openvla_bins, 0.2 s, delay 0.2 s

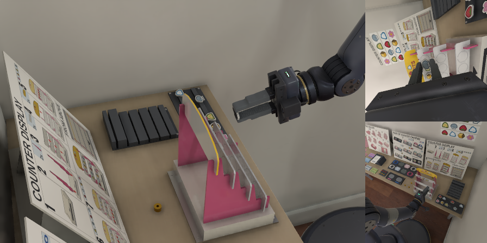R 118 -21 988, -94 33 -2, 21 65 73, 22. Base. Camera 788, 3 -76 -65

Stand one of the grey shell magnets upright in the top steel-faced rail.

114 134 124 119 117 135 42 128 128 128
